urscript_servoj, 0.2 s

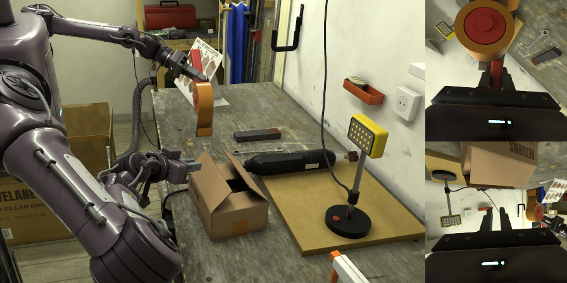R joints 51 53 -109 134 46 -44 38, 429 -27 253, 81 45 -38, -49 87 -1, 15. L joints 82 91 -92 105 -20 16 125, 583 365 338, 74 -47 -47, 7 76 -64, 22. Torso joints 931. Base. Camera 191 -799 765, 31 82 -48, 94 -34 1
servoj([0.8864, 0.9303, -1.8956, 2.3438, 0.8099, -0.7703, 0.6599]) # right
rq_move(220) # right
servoj([1.4286, 1.5900, -1.6117, 1.8258, -0.3493, 0.2712, 2.1875]) # left
rq_move(204) # left
set_torso([0.931])
set_base([0.000, 0.000, 0.0000])

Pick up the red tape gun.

servoj([0.8858, 0.9297, -1.8960, 2.3439, 0.8115, -0.7704, 0.6583]) # right
servoj([1.4280, 1.5903, -1.6089, 1.8229, -0.3451, 0.2818, 2.2219]) # left
rq_move(253) # left
set_base([0.000, 0.000, -0.0004])
